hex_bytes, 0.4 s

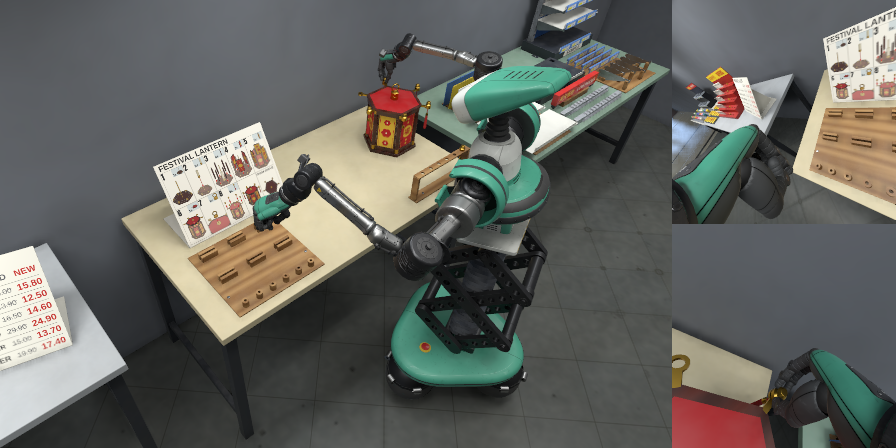R 240 1102 2038, 0 100 -1, -48 0 88, 11, tips 16 34 124, 23 60 125, 6 61 125, -10 43 56, -21 42 51. L -151 994 1011, -1 100 1, 100 1 -3, 0, tips 21 -44 80, 17 -46 124, 6 -44 74, -10 -40 67, -22 -39 60. Base. Camera 1323, 2 69 72, 100 -3 0

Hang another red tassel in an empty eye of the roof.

8017FF80C800800800D037FE7B280A801839800800845807800800800800800800800800800800800800FFF800800800800800800800800800800800800800800800800800800
